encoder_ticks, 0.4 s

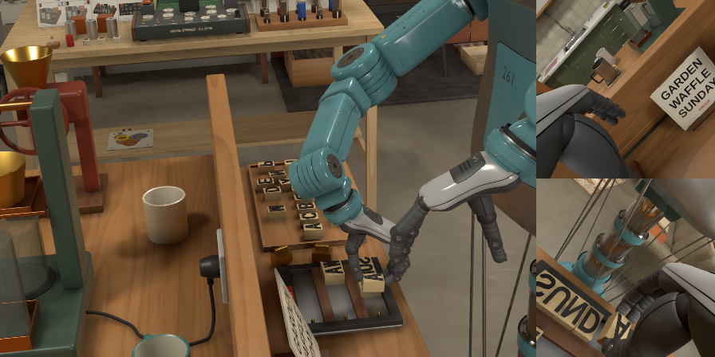R joints 61 4 -82 62 91 -91 -111, 367 -10 63, 7 -2 -100, -97 23 -7, 31, tips 15 24 124, 21 70 125, 4 70 125. L joints 52 84 -43 126 74 -65 28, 416 341 312, 0 0 -100, -97 26 0, 96, tips 15 12 123, 21 -106 124, 4 -106 125. Torso joints 444. Base. Camera 834 1123 853, -23 -87 -44, -96 28 -5
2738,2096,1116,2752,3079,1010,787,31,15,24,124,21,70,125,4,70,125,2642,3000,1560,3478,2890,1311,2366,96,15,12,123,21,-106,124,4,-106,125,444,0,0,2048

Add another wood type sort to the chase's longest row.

2741,2079,1107,2726,3074,995,750,16,17,40,120,21,59,122,4,64,123,2642,3001,1560,3478,2891,1312,2366,96,15,12,123,21,-106,124,4,-106,125,444,0,0,2048
